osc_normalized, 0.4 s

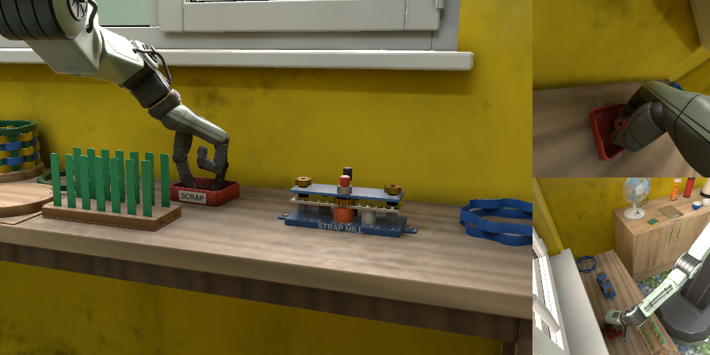R 736 -119 28, 0 0 -100, 36 -93 0, 12, tips 20 35 148, 21 79 150, 8 54 76, -14 52 67. Camera -351 -340 304, 97 9 -23, 9 -100 0

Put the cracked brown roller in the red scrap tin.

[0.000, 0.000, 0.000, 0.000, 0.000, 0.000, 0.74, -0.013, -0.072, 0.015, -0.008, 0.066, 0.014, 0.000, 0.000, 0.000, 0.000, 0.000, 0.000]
